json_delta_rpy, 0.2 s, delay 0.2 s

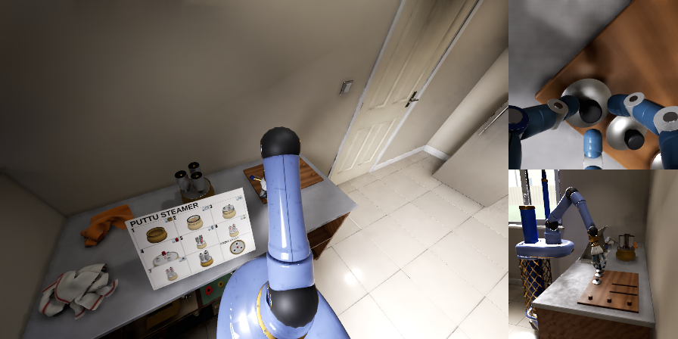R 532 -211 54, 24 -11 -96, 31 -93 18, 30, tips 0 -23 147, 20 11 147, -20 11 147. Base. Camera 15 115 785, 66 -31 -68, -42 -91 0

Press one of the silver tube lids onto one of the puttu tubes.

{"arm": {"position": {"x": -0.3, "y": 0.2, "z": 0.3}, "rotation": {"roll": 0.0, "pitch": 0.1, "yaw": 0.7}, "grip": 0.11, "thumb": {"thumb_x": 0.0, "thumb_y": 3.1, "thumb_z": 0.0}, "index": {"index_x": -1.6, "index_y": -0.9, "index_z": 0.3}, "middle": {"middle_x": 2.0, "middle_y": -1.1, "middle_z": 0.1}}}
